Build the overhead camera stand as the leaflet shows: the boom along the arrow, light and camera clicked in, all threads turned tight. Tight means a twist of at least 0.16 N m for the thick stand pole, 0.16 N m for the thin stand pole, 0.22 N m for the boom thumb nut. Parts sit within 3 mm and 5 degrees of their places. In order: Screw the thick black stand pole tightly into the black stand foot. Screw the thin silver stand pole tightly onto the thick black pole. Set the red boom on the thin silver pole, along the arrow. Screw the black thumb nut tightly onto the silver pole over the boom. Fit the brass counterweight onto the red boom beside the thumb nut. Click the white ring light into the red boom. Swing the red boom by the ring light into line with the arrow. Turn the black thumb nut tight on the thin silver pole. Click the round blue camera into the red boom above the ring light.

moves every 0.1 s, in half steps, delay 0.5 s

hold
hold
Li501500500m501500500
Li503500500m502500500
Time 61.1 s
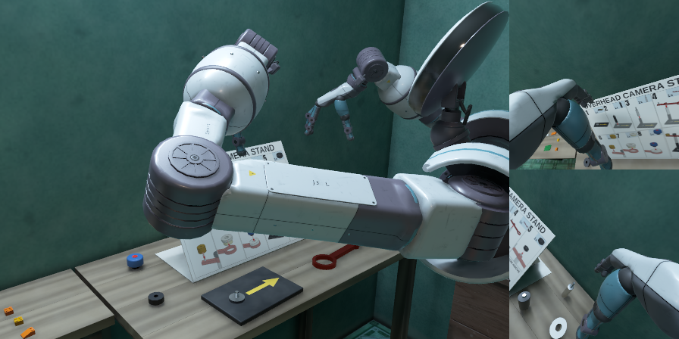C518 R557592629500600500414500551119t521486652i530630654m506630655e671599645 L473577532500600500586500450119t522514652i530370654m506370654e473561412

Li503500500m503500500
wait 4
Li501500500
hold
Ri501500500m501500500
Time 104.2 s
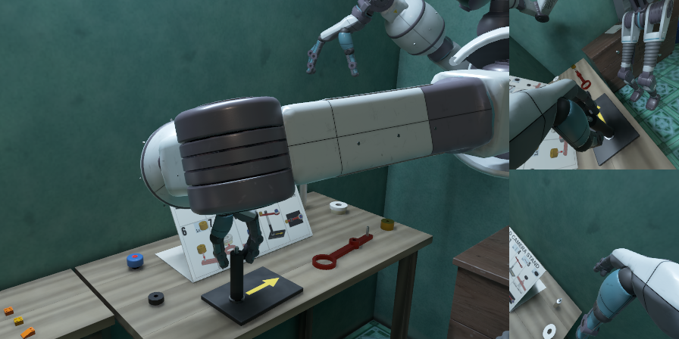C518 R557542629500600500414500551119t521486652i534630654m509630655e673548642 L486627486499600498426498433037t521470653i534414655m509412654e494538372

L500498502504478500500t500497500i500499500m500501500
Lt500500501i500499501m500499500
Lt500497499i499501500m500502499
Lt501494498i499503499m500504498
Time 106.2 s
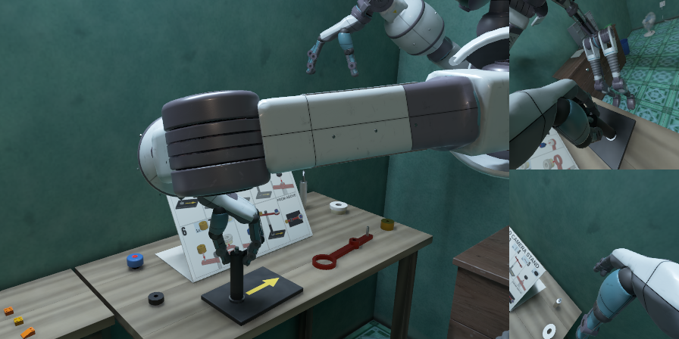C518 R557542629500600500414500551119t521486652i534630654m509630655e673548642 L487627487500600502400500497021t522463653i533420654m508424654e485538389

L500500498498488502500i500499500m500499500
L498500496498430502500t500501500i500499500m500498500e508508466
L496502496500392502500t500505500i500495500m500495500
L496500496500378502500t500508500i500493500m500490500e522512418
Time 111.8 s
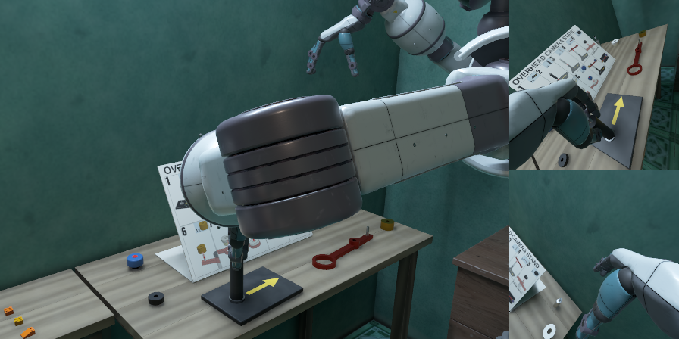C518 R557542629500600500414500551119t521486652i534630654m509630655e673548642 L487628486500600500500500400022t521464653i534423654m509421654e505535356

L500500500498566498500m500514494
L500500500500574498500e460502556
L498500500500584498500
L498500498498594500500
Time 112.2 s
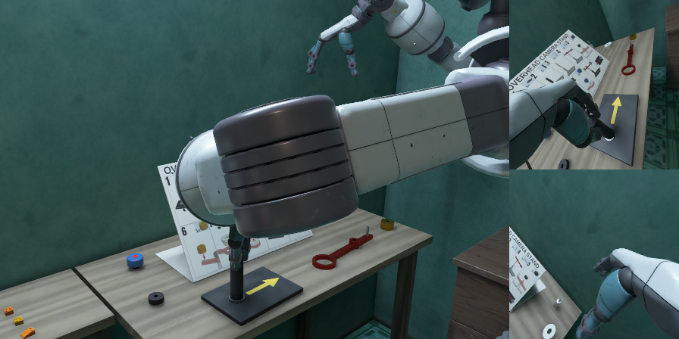C518 R557542629500600500414500551119t521486652i534630654m509630655e673548642 L487628486500600500486500401020t522462653i534423654m508421654e504535357

L498500498498598500500e448502590
L498500498498594500500
L500500498498562500500t498474490i497515495
hold
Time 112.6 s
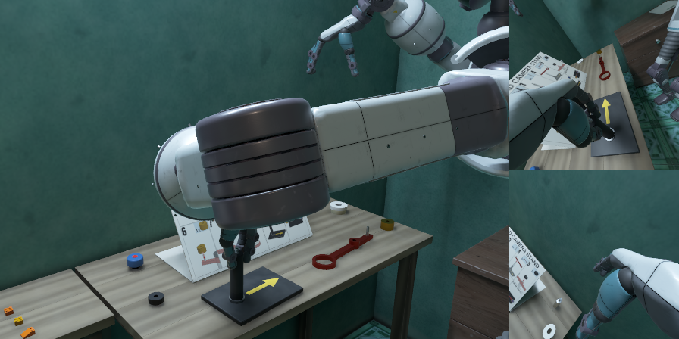C518 R557542629500600500414500551119t521486652i534630654m509630655e673548642 L487627486500600501444500417019t522462653i534423654m508421654e498537365

hold
Lt493475491m500512495
L500500494498506500500
L500500498498532500500e486494532
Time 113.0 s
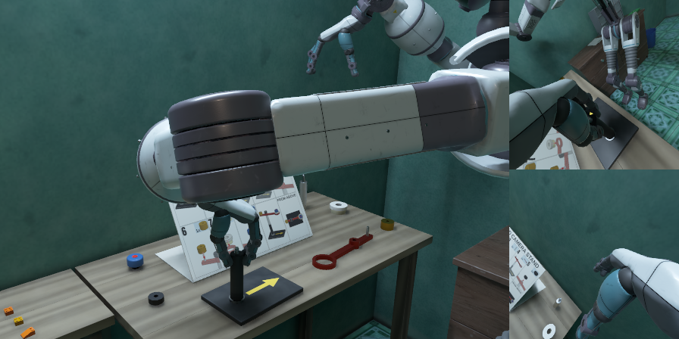C518 R557542630500600500414500551119t521486652i534630654m509630655e673548642 L486628486500600501405501469018t526461653i535422655m508423654e489537381

L498500500498556500500
L498498502498546500500t492475491
hold
Lt488476491
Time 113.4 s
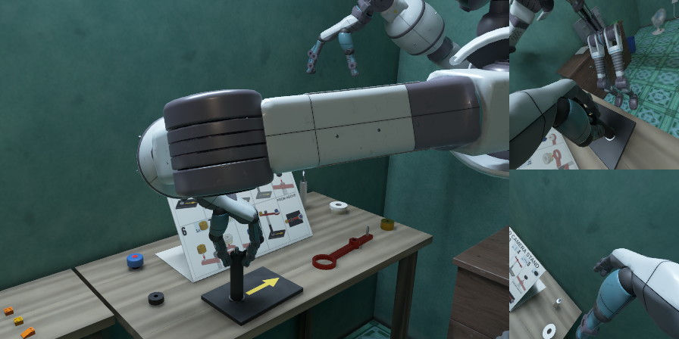C518 R557542630500600500414500551119t521486652i534630654m509630655e673548642 L486628486500600501402500479018t527461653i534422655m508423654e487538385

L498500498500502502500
Lt486476490m502511494
Lt491482494i498512496m501509496
Lt496494498i499504499m501503499
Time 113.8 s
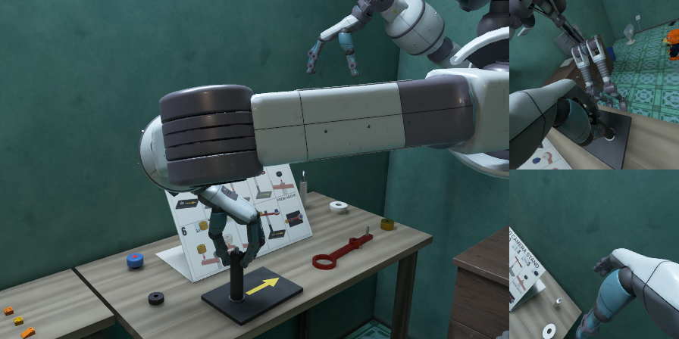C518 R557542630500600500414500551119t521486652i534630654m509630655e673548642 L487628487501600500400501505017t530460653i534422655m507424654e484537392

L498498500t500501500i500499500m499500500
hold
Lt499501500m500499500
Li500500499
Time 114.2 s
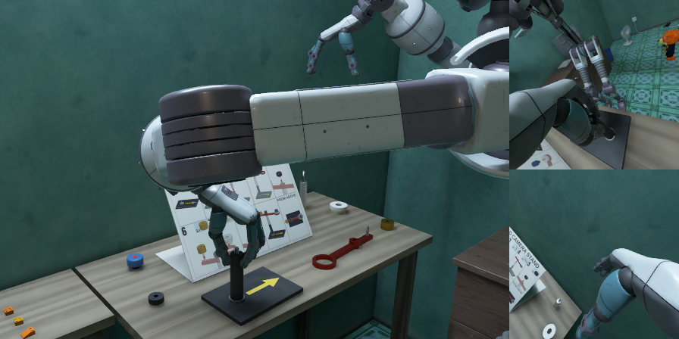C518 R557542629500600500414500551119t521486652i534630654m509630655e673548642 L486628486500600501400500506017t530460653i534422655m507424654e484537392

Lt499503500i500498500m500497500
Lt497508500i499494499m501493499
Lt494510500i499490499m502489499
Lt494507500i499494500m502492500
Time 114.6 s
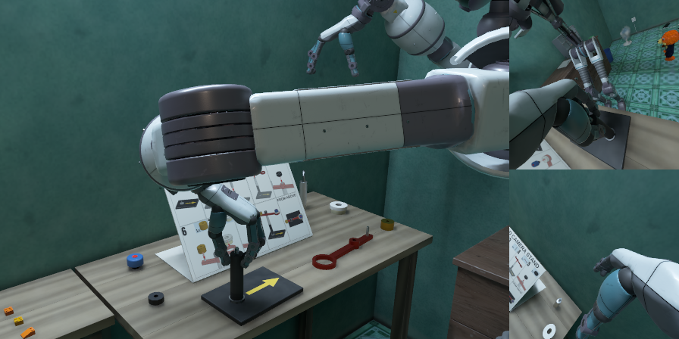C518 R557542630500600500414500551119t521486652i534630654m509630655e673548642 L486627487500600500400500507021t530462653i535420655m506422654e484537392

Lt495503500m501497500
Lm501501501
Li500501500
Lt499500500
hold
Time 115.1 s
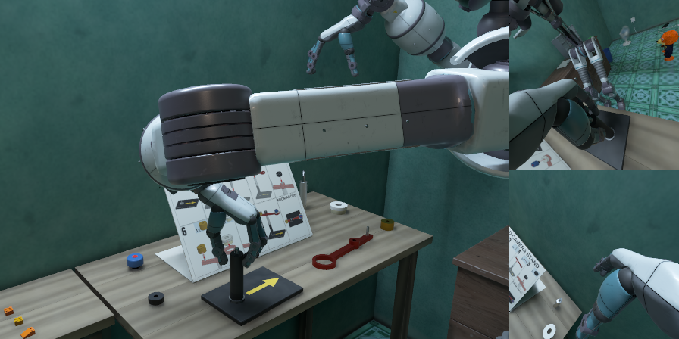C518 R557542629500600500414500551119t521486652i534630654m509630655e673548642 L486627486500600500400500507035t527469653i534414654m507414654e484537392

hold
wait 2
L500494500t500502500i500498500m500498500
L500474500t500505500i500495500m500495500
L502448500e504476490
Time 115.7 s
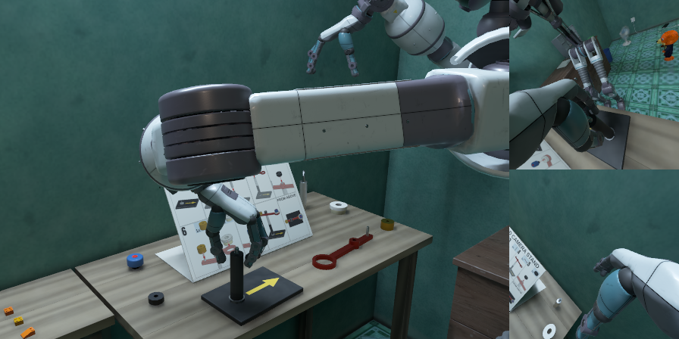C518 R557542629500600500414500551119t521486652i534630654m509630655e673548642 L486627486500600500400500507040t522472653i533412655m509412655e484537392

L512424498500496500500e508464480
L526412500500490500500e510462476
L548424522500480500500e506472486
L566442552500472500500e500480502
L570460576500466498500e492486522
L564472590500462498500e486488538
